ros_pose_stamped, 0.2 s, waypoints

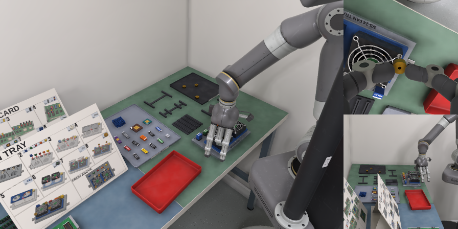R 348 181 96, 0 2 -100, -77 64 2, 12, tips 0 -20 158, 30 95 176, 0 15 161, -30 94 176. Base. Camera -386 576 885, 75 -19 -63, -27 -96 -3
pose: {position: {x: 0.3482, y: 0.1808, z: 0.0955}, orientation: {x: -0.426, y: 0.905, z: 0.011, w: 0.004}}
gripper: {position: 0.0119}
thumb: {thumb_x: 0.0000, thumb_y: -0.0199, thumb_z: 0.1581}
index: {index_x: 0.0303, index_y: 0.0948, index_z: 0.1763}
middle: {middle_x: 0.0000, middle_y: 0.0153, middle_z: 0.1608}
ring: {ring_x: -0.0303, ring_y: 0.0944, ring_z: 0.1764}
base: {forward: 0.0000, left: 0.0000, turn_left: 0.000}

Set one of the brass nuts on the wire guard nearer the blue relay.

pose: {position: {x: 0.3485, y: 0.1808, z: 0.0877}, orientation: {x: -0.423, y: 0.906, z: 0.012, w: 0.005}}
gripper: {position: 0.0000}
thumb: {thumb_x: 0.0000, thumb_y: -0.0142, thumb_z: 0.1552}
index: {index_x: 0.0303, index_y: 0.0952, index_z: 0.1763}
middle: {middle_x: 0.0000, middle_y: 0.0083, middle_z: 0.1566}
ring: {ring_x: -0.0303, ring_y: 0.0940, ring_z: 0.1766}
base: {forward: -0.0009, left: 0.0000, turn_left: 0.000}
